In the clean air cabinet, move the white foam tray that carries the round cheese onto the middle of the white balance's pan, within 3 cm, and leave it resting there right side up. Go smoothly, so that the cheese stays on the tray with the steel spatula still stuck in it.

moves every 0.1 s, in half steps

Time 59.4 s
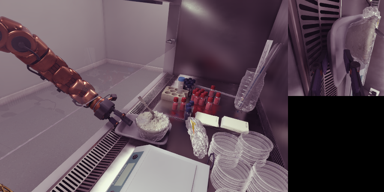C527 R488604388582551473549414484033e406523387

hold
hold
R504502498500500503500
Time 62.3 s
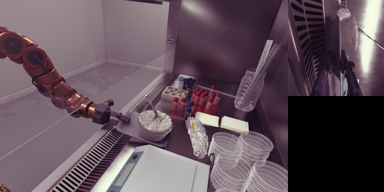C527 R488600388594513469512401496015e402539402

R500496500499500494493
R500496500499500494504
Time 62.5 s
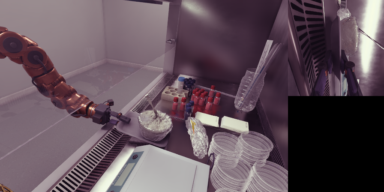C527 R488600388594513469512401496015e402539402

hold
hold
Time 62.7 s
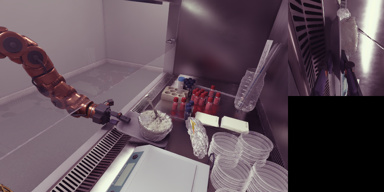C527 R488600388594513469512401496015e402539402

hold
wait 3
R500494500
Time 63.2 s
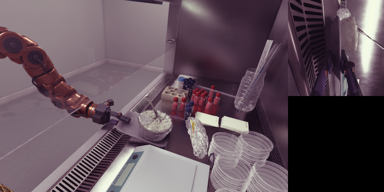C527 R488600388594513469512401496015e402539402

hold
hold
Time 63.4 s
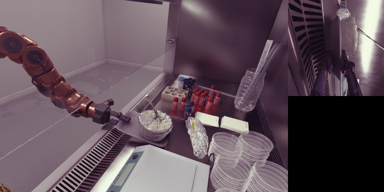C527 R488600388594513469512401496016e402539402

hold
R500494500498500493500
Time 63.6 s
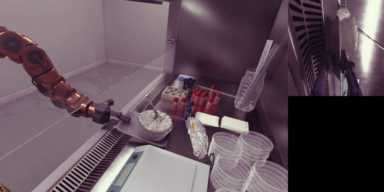C527 R488600388594513469512401496016e402539402

R500490500496500492500
R499486502496500489500
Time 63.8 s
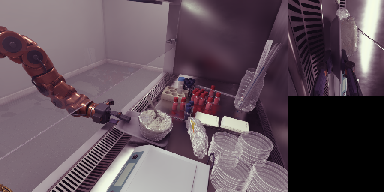C527 R488599388594512469511401497017e401539402

R499482502496500486500
R497478500494500482490
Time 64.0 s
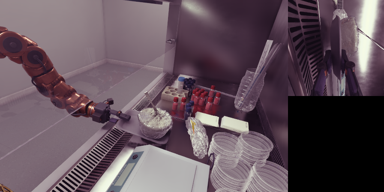C527 R488598389595508469508400498017e401539402

R497476500494500479500
R497480500494500482500
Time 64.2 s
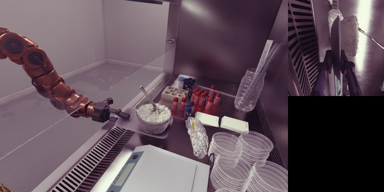C527 R488596389595504469504400499015e401541403

R497482500494500485493
R498484499497500487500
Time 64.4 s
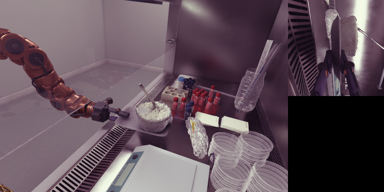C527 R487594389595499469499400501014e400542404

R500488500498500490500
R500494500498500490504
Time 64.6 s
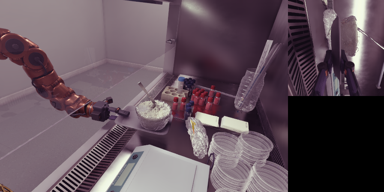C527 R487593389595498469498400501015e400542404

hold
hold
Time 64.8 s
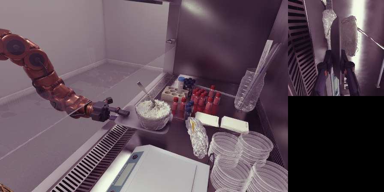C527 R487593389595497469497400501015e400542404

hold
hold
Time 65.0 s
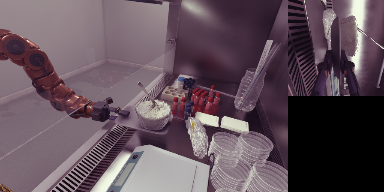C527 R487593389595497469497400501015e400542404

hold
R500498500
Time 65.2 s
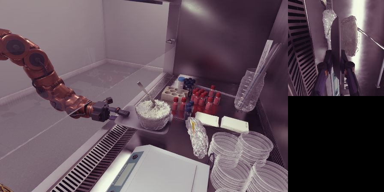C527 R487593389595497469497400501015e400542404

hold
hold
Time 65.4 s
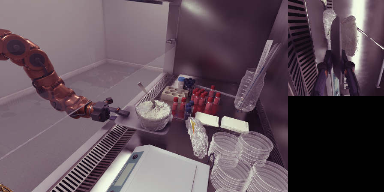C527 R487593389595497469497400501015e400543404

hold
R499490494498500493500
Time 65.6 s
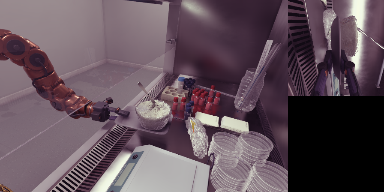C527 R487593389595497469497400501015e400543404

R499480492
R499470486498502493500
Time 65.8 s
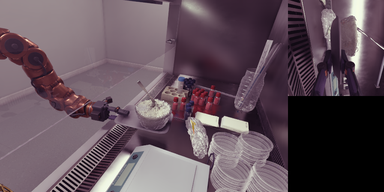C527 R487591388595496469497400501015e400541404

R498462483
R499462476498502493500
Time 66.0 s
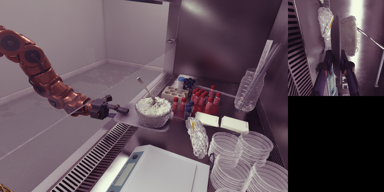C527 R487587386595496469496400501015e399539402

R500466472498502493500
R502476457e498486477
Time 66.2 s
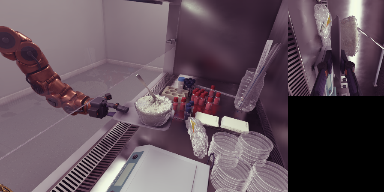C527 R487585383595496468496400501015e399536399

R503482443498504493500e503488471
R507484423498506493500e512488461
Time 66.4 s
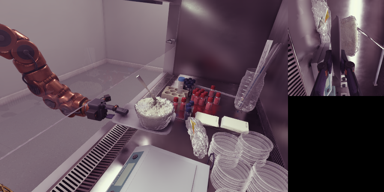C527 R487584378595496468496400502015e399534396

R511484412498506493500e517488452
R511488405498506493500e520492449
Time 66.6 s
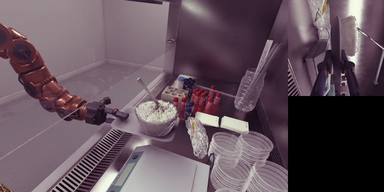C527 R488582366594496466496400502015e401532391

R513494409498506493500e520496451
R514496418499506494500e522500455
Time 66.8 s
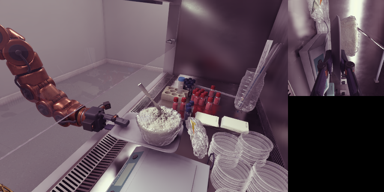C527 R490582357594496465496400502015e403532385

R514496423499506494500e520500457
R514496423e522502455
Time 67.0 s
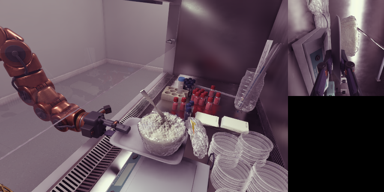C527 R491582349593496463496400501015e405532380

R514496423498504493500e523502454
R515498426498506493500e523502457
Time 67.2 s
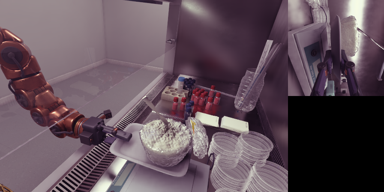C527 R493582341593496462496400501015e408532375

R515500429e521504460
R514500436498504496500e518504463
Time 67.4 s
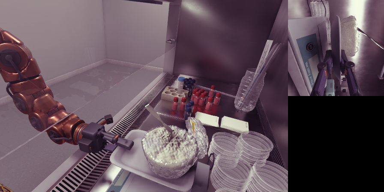C527 R494582334592496461496400501015e410532370

R511498446e514500467
R506498461e508500478
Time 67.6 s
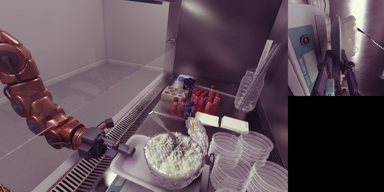C527 R495582328592497461497400501015e412532366

R505500473498502496500e507502485
R504502485500502500500e502496491
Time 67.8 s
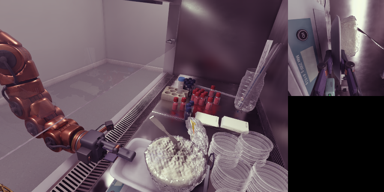C527 R496582326592498460498400501015e412532364

R505502494503502503500e495488496
R504500498503500505500e490482497
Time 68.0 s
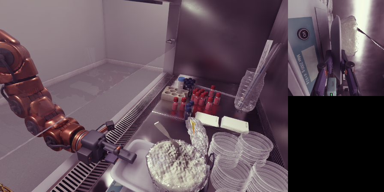C527 R496583326591502459502400499015e412530364

R504500498504500508500e490480497
R504502498502500504500
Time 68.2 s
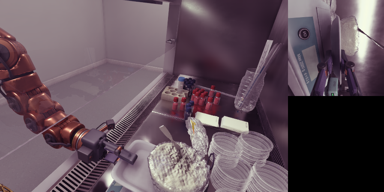C527 R497583325591508460507400497015e411528363

R503502500502500504520
R502502501500498503500
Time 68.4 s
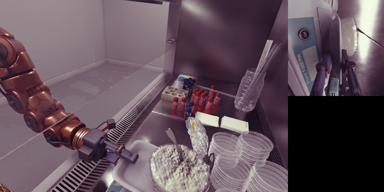C527 R497583325591510460509401496022e410527363

hold
hold
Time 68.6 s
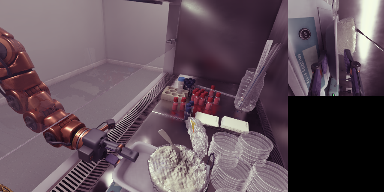C527 R497584325591510460509400496036e410527362

hold
hold
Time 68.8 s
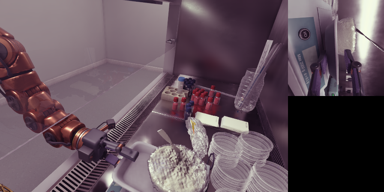C527 R497584325591509460509400496036e410527362

hold
hold
R498500499503500505500
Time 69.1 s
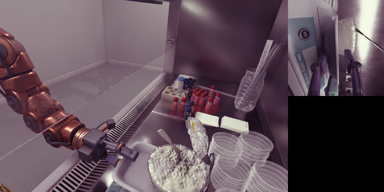C527 R497584325591509460508400496036e411527363

R498500499505500512500
R497498500506500515500
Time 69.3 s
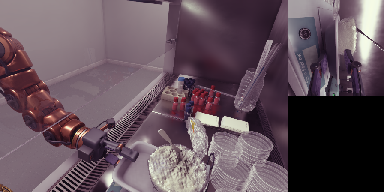C527 R497584325591513461512401495036e409525362

R496498502506500515500
R496498502505500509500
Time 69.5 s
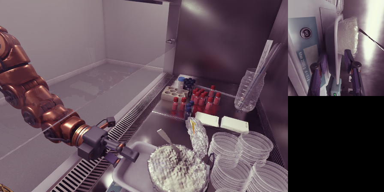C527 R497584325590519461518402493036e408522362

R492502504503500505500
R489506504
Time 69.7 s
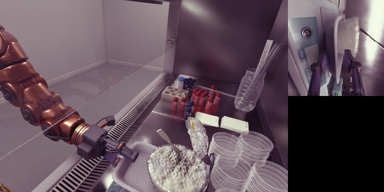C527 R496584326590521461520402491036e407521362

R485508506
R485510506
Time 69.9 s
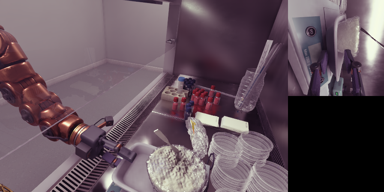C527 R495585326590522461520402491036e407521362

R484508507502500501500e488502514
R481506510e486502517
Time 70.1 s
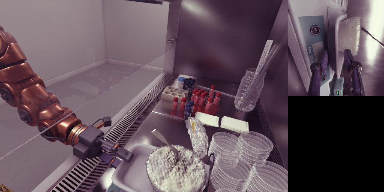C527 R493586327590522461520402491036e406522363

R475502511e483498514
R471502513e481496510
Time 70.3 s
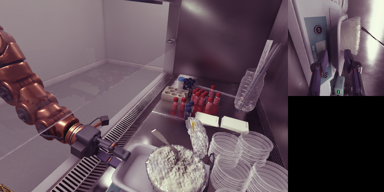C527 R491586328590522462520403491036e404521364

R468504513
R464502515500502503500
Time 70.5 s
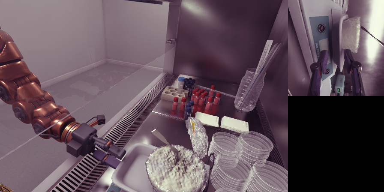C527 R487586330590522462520403491036e402521365

R460498516501502506519
R458494519504500508500
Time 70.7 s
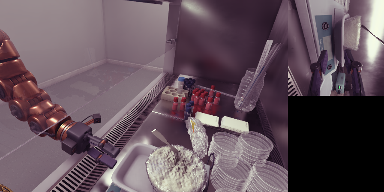C527 R483586331589524461522403490037e398520367

R455494520504500511500
R456494518505500512500
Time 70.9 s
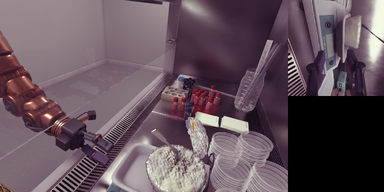C527 R479586333588527462524404489047e393517368

R460494516505500512500
R468496513504500511500
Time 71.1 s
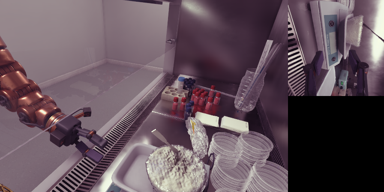C527 R474585335587532463529405487055e388514369

R480496509504502508500e470490517
Re483496514
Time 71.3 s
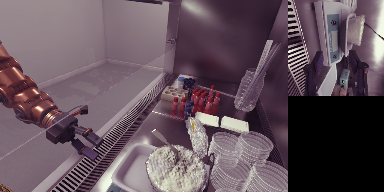C527 R471585336586535463532406486055e385513370

hold
hold
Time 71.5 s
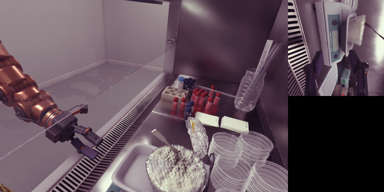C527 R471585337586536463533407485055e385513371

hold
hold
